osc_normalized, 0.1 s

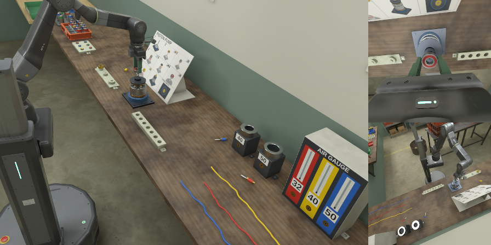R 206 -582 189, 0 0 -100, -98 -21 0, 41. Base. Camera -1232 -276 911, 75 -31 -58, -33 -94 8

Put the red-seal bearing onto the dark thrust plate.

[-0.003, -0.003, -0.024, 0.000, 0.000, 0.000, 0.43, 0.000, 0.000, 0.000]
